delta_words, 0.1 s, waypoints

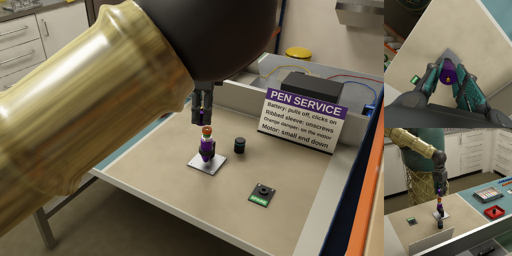R 30 455 736, -2 100 0, 11 1 99, 30. Base. Camera 632, 0 56 83, 100 -1 0

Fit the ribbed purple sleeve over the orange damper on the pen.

R right 16 down 8 near 2 ccw 5 close 4 B500500500
